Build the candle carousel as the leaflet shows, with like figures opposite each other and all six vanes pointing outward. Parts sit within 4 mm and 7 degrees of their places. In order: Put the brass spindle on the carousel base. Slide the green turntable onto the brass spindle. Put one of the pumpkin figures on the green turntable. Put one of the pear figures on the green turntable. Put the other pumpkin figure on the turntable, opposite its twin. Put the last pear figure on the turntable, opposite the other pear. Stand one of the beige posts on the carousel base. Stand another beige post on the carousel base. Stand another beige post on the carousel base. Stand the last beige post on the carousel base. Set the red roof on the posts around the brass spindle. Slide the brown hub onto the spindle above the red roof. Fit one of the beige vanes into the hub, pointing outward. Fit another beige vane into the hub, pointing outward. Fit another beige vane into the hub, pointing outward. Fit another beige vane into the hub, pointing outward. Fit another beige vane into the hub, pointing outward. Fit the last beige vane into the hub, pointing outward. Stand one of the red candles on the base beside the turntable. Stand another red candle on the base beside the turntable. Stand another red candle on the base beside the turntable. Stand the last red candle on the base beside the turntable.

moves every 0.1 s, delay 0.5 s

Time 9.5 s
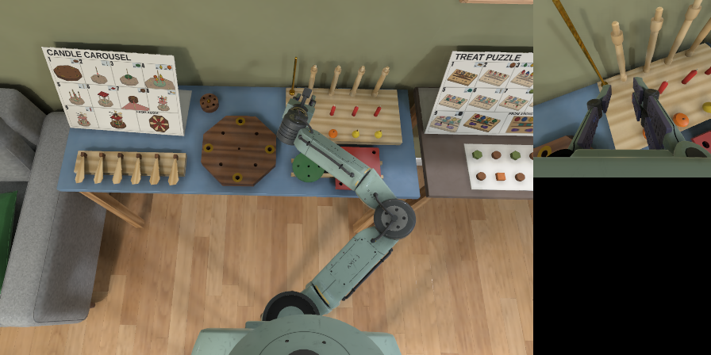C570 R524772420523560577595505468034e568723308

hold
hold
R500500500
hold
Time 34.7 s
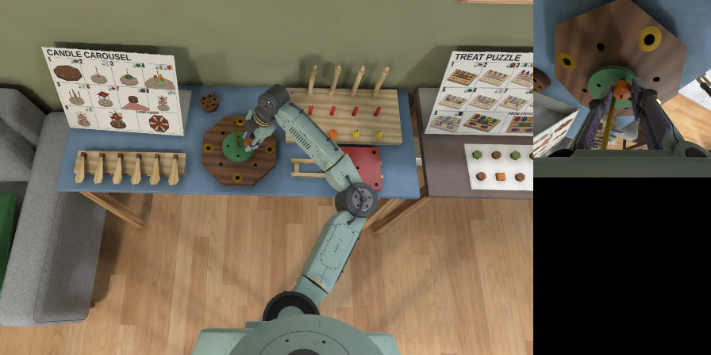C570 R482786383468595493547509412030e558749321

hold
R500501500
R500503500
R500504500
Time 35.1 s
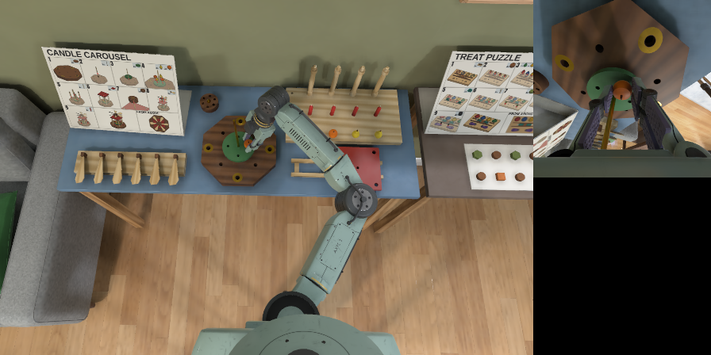C570 R482788383468595493547509412030e558750321

R500504500500500500515
R500502500500500500509
hold
hold
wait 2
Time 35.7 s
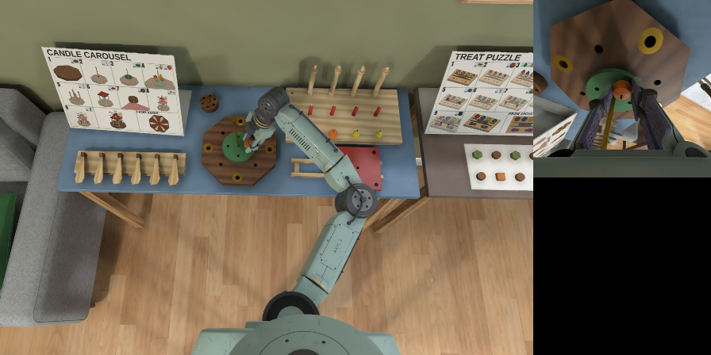C570 R482789383468595493547509412030e559751321

R500494500e499493501
R500487500e500489502
R503481501
R508481501
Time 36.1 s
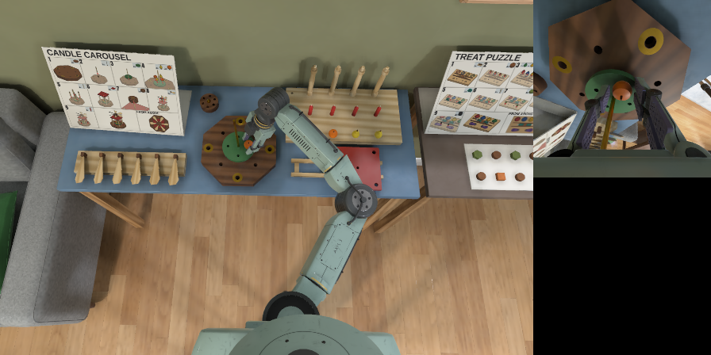C570 R482789383468595493547509412039e559751321

R519484502
R531488503500501500504
R548495505500505500500e521497485
R561501506499510500500e528500478
R570503507499515500500e531500474
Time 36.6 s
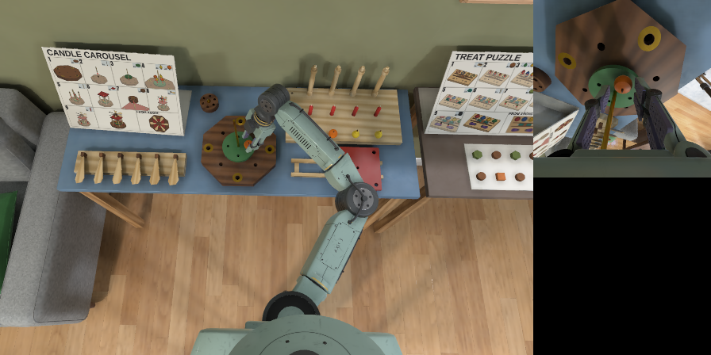C570 R483783384468595493547509412039e559747321

R572503507500520500500e530500474
R572505507500522499500e527503473
R573505507500523499500e524502474
R573504507500523499500e520500477
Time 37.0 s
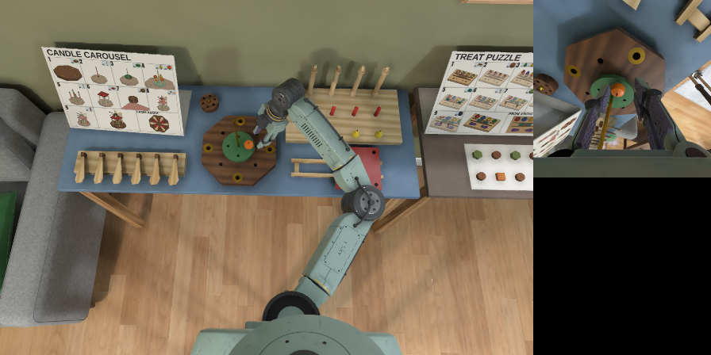C570 R498780385468595494543509410039e567746315

R573503507500523499500e516499481
R570505507500521499500e512500484
R570505507500520499500e509498487
R562504506500515499500e504497495
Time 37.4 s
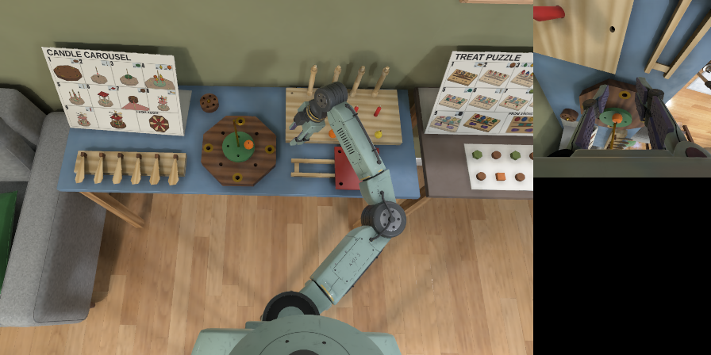C570 R528781389468595503516508402043e579747304

R553503505500510499500e500498501
R535502503500505499500e499497502
R520501502
R508501502
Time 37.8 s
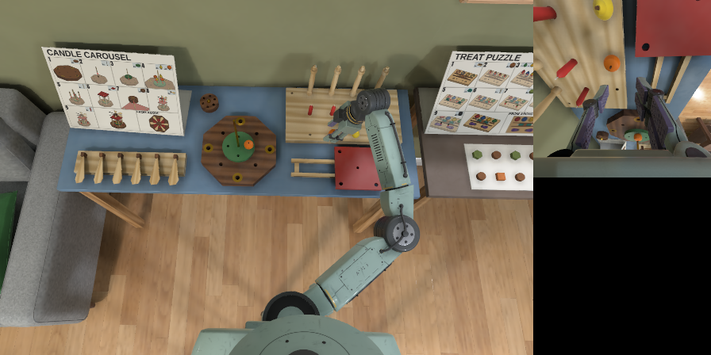C570 R558783392471595512484508402043e584746297

R503501501
hold
hold
hold
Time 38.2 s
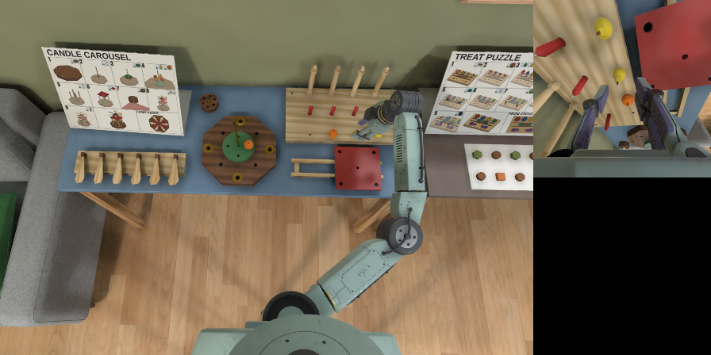C570 R578784394473595516471508405043e584745297

hold
hold
R498506502
R496513503
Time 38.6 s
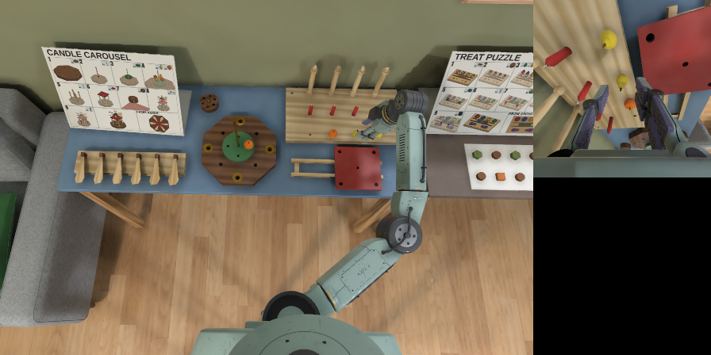C570 R579784395474595516471508405043e584745297

R494520504
R494521504
R495519503
R496515502
R497510502
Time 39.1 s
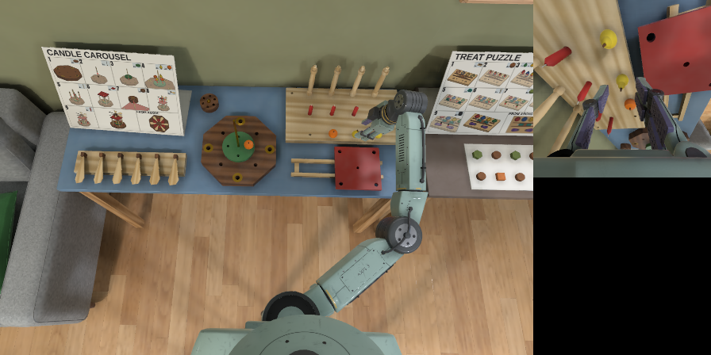C570 R579787395474595516471508405043e584747298

R498506501500500500474
hold
hold
hold
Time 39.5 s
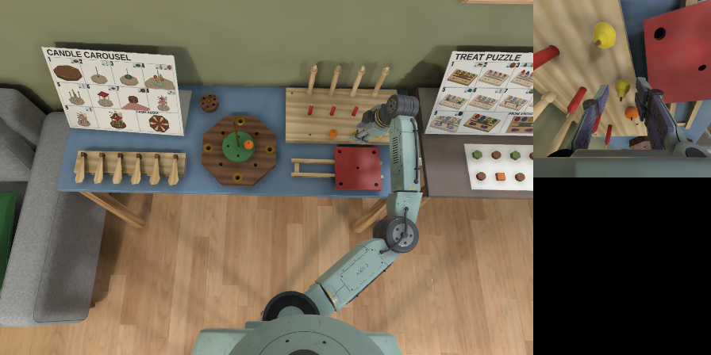C570 R576794397474595516471508405043e583751298

hold
hold
R500495500
R500491500
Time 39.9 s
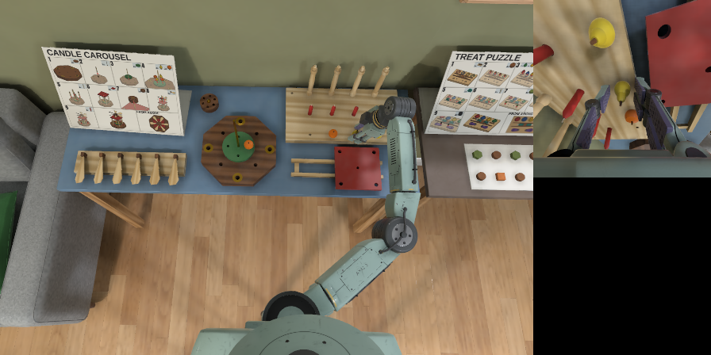C570 R576796397474595516471508404031e583752298

R498486500
R494483501
R483480503500499500500e497487503
R469478505500497500500e494486508
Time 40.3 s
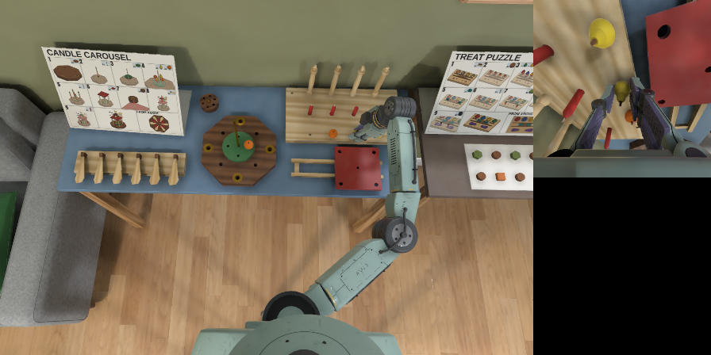C570 R576795397474595516471508405025e583752298

R454476506500490500500e489486513
R444476507500483500500e483486520
R437480505500476500500e478491525
R433485503500471501500e475494525
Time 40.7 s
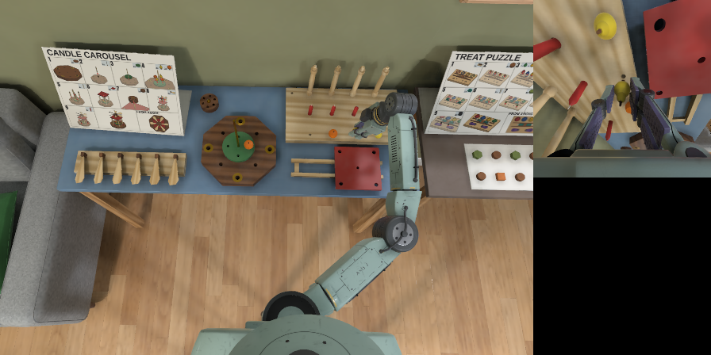C570 R573788397473595516472508404025e583748299

R435493500500469501500e474497525
R434498498500469501500e472498526
R431503496500468500500e470503524
R433506495500469500500e468502524
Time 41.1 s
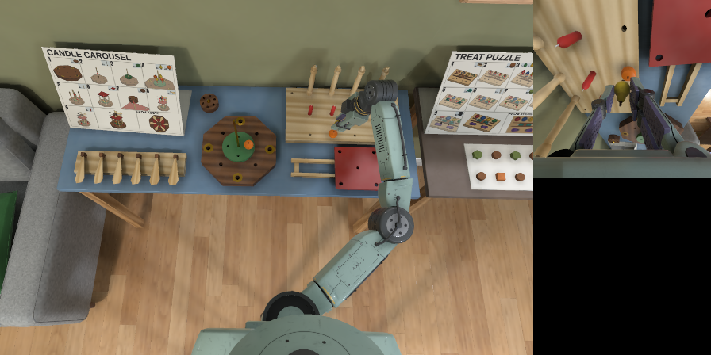C570 R550779399471595510494508401025e576743306

R435507494500469501500e465502524
R434506494500469501500e461502523
R436507495500472500500e458503521
R437507495500475500500e456501520
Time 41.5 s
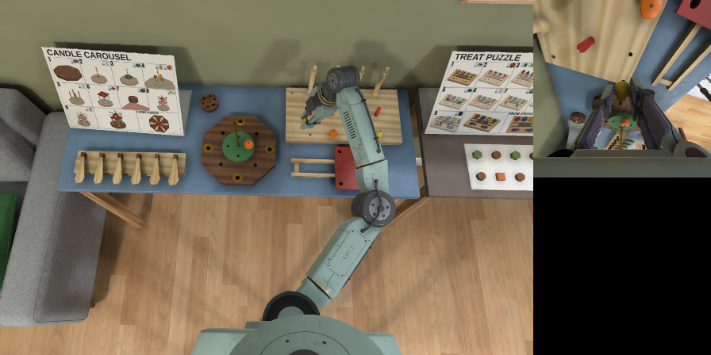C570 R522777398469595496539508408025e564742317

R443506495500482501500e461500517
R453505496501490501500
R469503497501496501500
R483502499500499500500
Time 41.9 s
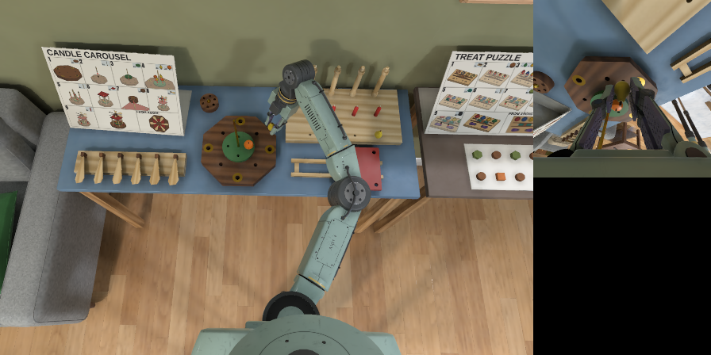C570 R495780395474595483574509433025e548743326

R492500500
R497500500500500500500
R499500500
hold
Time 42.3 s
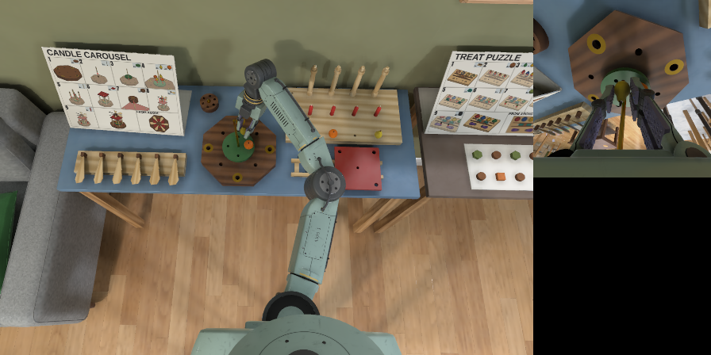C570 R475782393477595479585509448025e535744331

hold
hold
hold
R500505500
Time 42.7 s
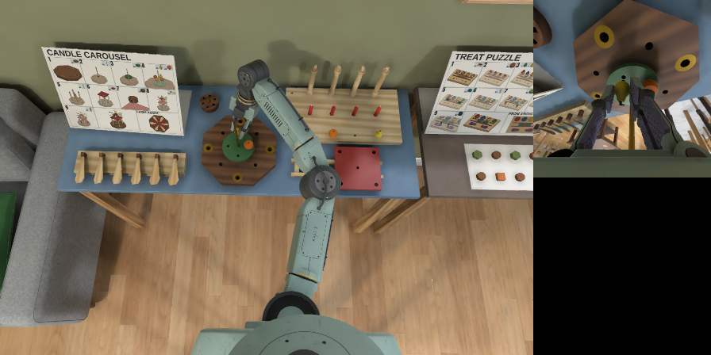C570 R473783393477595478585509449025e533744331

R499510500499500500500
R499511500
R500508500
R500506500
R500504500
R500502500
R500501500
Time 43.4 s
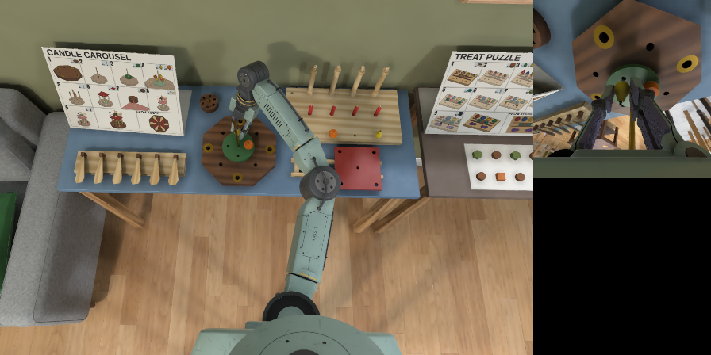C570 R473785393477595478585509449025e533746331

hold
hold
R500501500
R500503500
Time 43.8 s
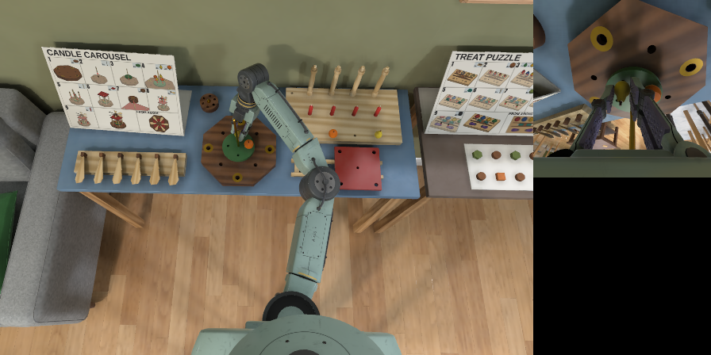C570 R473787393477595477585509449025e533747331

R500504500
R500504500500500500514
R500502500500500500509
hold
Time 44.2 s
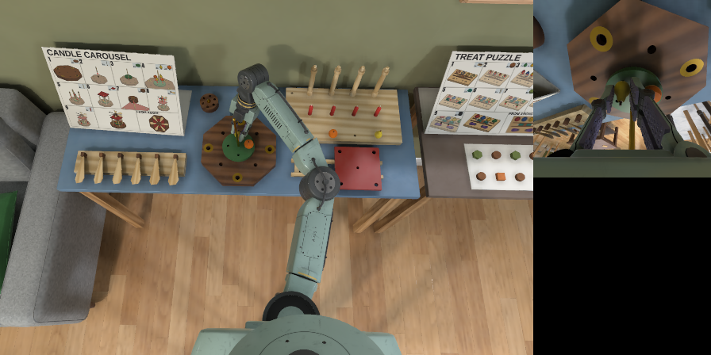C570 R473788393477595477585508449025e533747331

hold
hold
hold
R500495500
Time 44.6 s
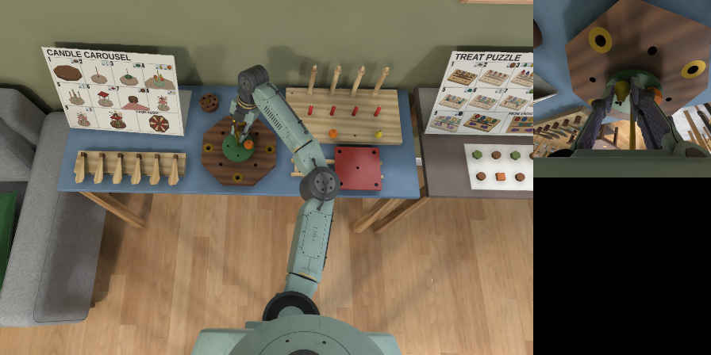C570 R473789393477595477585508448030e533748331

R500488500
R502482502e496485501
R505479504e496485499
R512480505500502500500e500488499
R521483504500505500500
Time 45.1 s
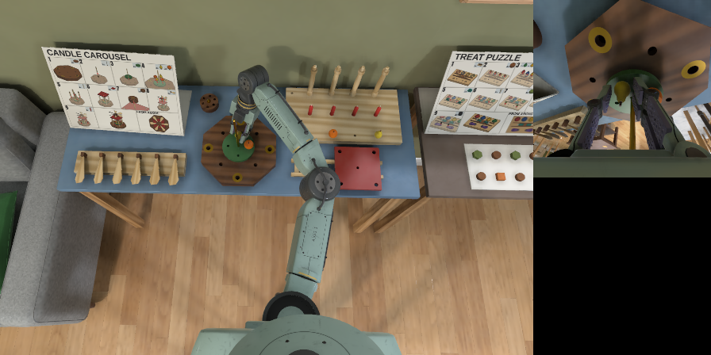C570 R473789393477595477585508448034e533747331

R535489502500513499500
R545497499500522499514
R552502499500532500500e555506478
R552504499500539500500e556506473
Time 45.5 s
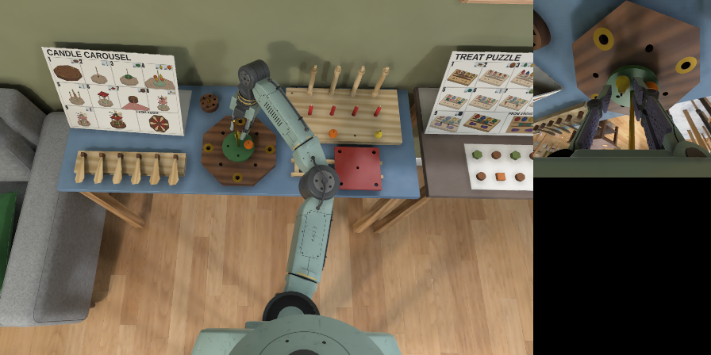C570 R474781394477595478585509448034e532742331

R553505498500542500500e554505469
R551505498500542500500e548505467
R554506498500543500500e544504466
R552505498500542500500e537502467
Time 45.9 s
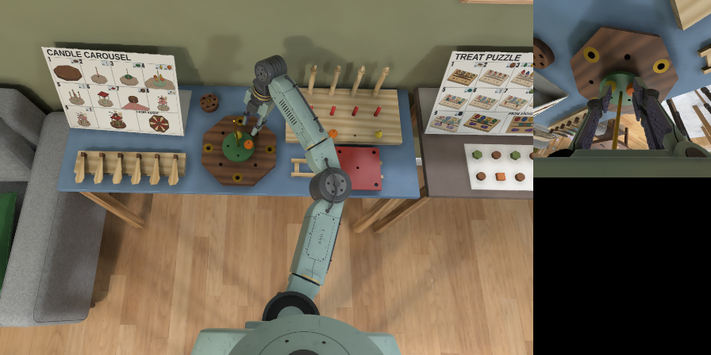C570 R489778395473595484571508430035e549743326

R553505498499542500500e533500466
R553505498499542500500e527499470
R555505498500542500500e524499471
R555506498500538500500e520497473
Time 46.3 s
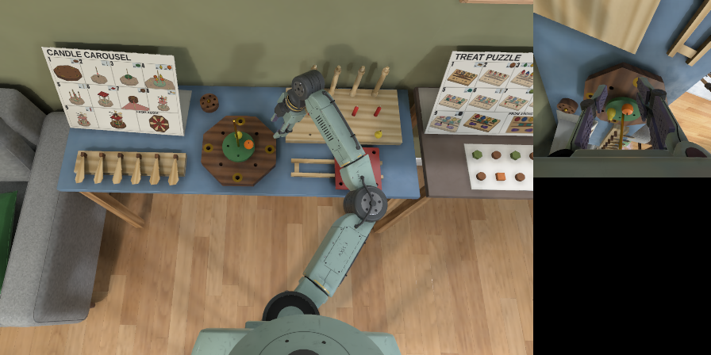C570 R511780395469595503517508402048e570745312

R551505498500528500500e515497478
R544504497500517500500e511500483
R531503498500508500500
R519502499
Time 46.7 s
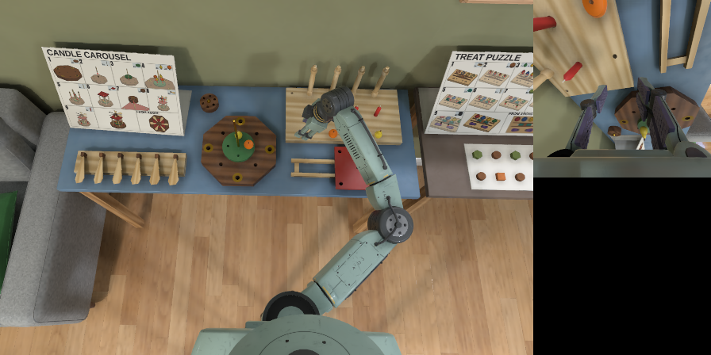C570 R534782394476595520457508410048e583745299

R508501500
hold
R501500500
hold
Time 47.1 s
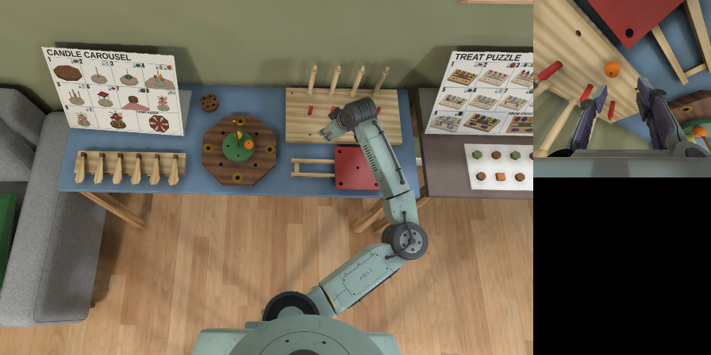C570 R554784393484595527428508431048e588745291

hold
hold
hold
R499506502
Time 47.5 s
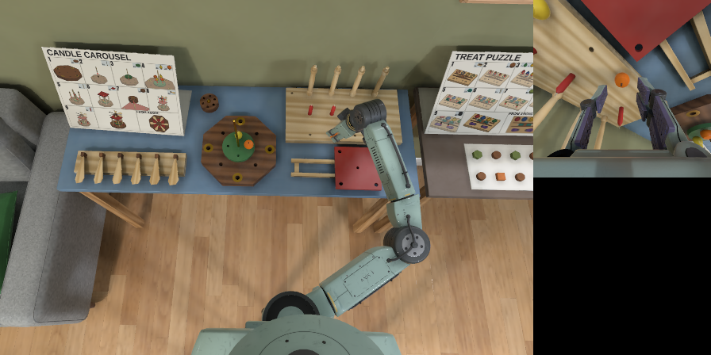C570 R557784393485595527428508431048e588745291

R498513504499501500500
R497519505
R497521506500500500500
R497519505e500507504
R497515504
R498510503
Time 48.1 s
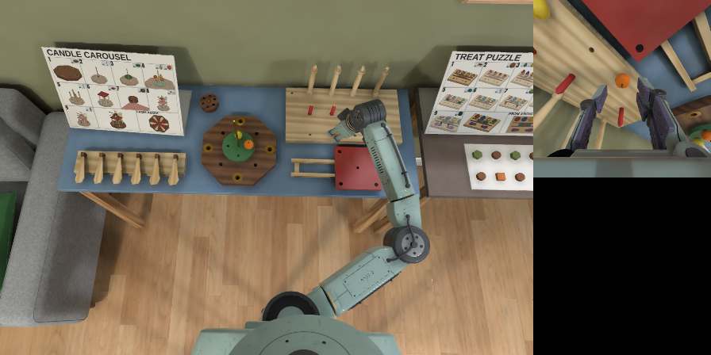C570 R557787394485595527428508432048e588746292

R500506502500500500474
R500502501
hold
R500499500
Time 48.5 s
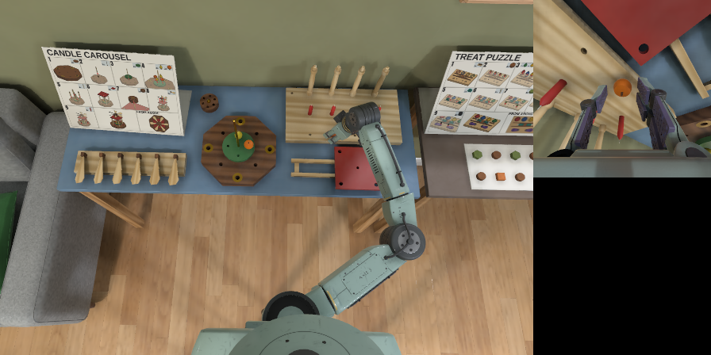C570 R556795396485595527428508431048e587750293

hold
hold
hold
R500495500
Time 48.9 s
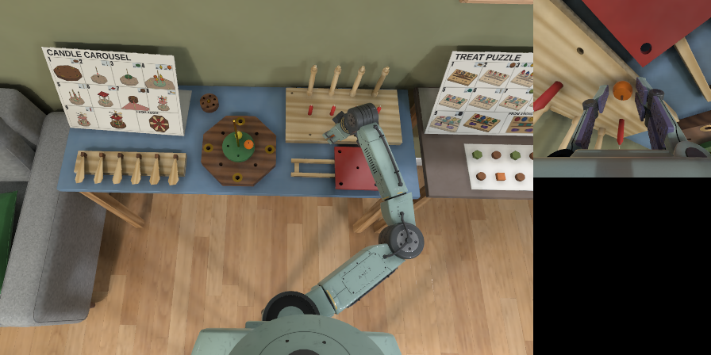C570 R556796397485595527428508431036e587750294

R499491499
R497486498
R492484496500501500500
R480484490500503500500e502490496
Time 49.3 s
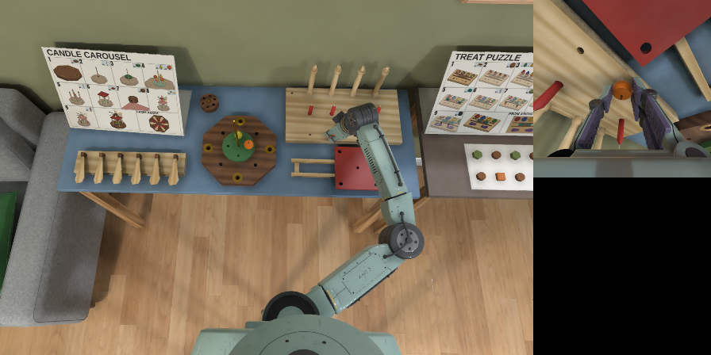C570 R556796397485595527428508431030e587750294

R467485483500507500500e503488494
R455486477500514500500e502485495
R448487474499520500500e498481500
R447488473499525500500
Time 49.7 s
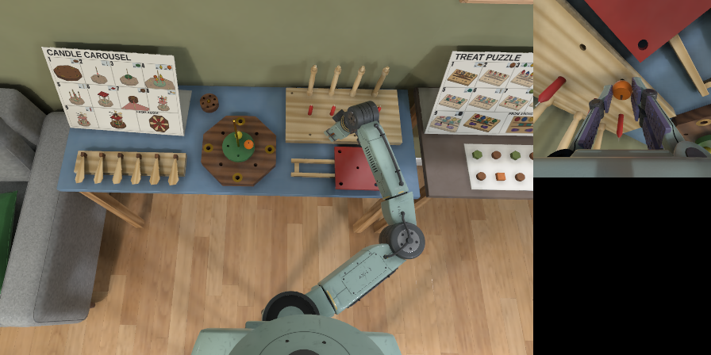C570 R554791396485595527427508432030e587748294

R449489474499528500500
R449489476499529501500e483476518
R447490477499530501500e477475524
R444491477499531500500e470476530
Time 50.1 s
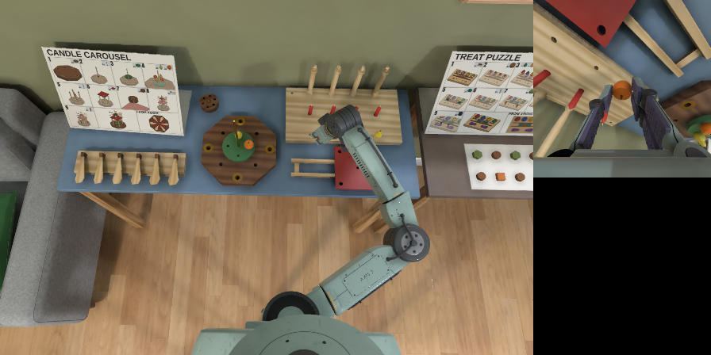C570 R537785387491595530416509447030e587742292

R444492480499531500500e463476533
R443493483499531501500e456478535
R440494485499532501500e449482537
R438497491500532500500e441487538
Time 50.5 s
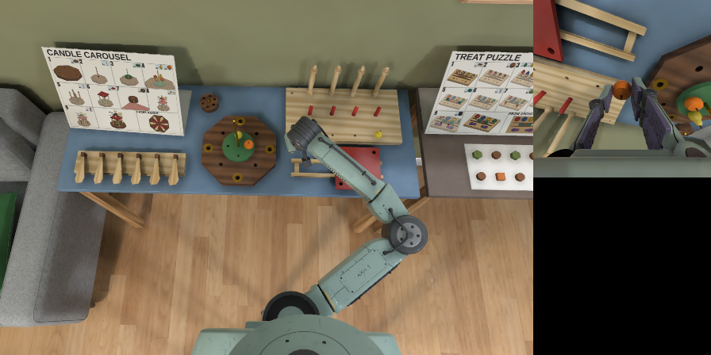C570 R515780376504595530401508486030e581732298

R441500498500530500500e439492534
R447504509500526501500e441498529
R456506520500521501500
R468510530500515501500
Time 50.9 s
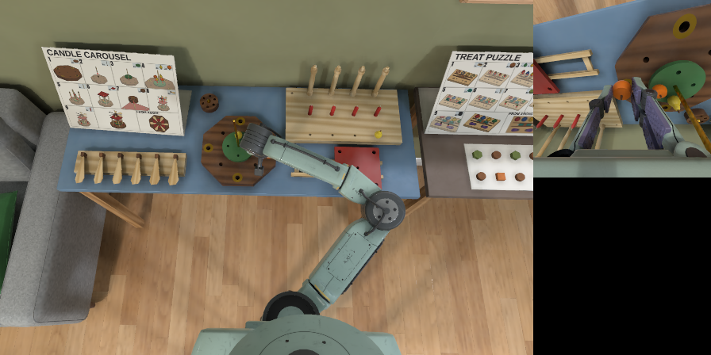C570 R491777368516596524405508531030e562723313

R478512535501509501500
R489510529501504501500
R496507520
R500504510501500500500
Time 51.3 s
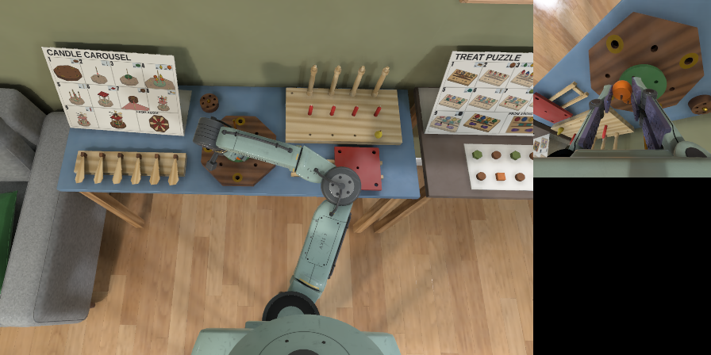C570 R469778371524596516423509564030e537722325

R501502505
hold
hold
hold
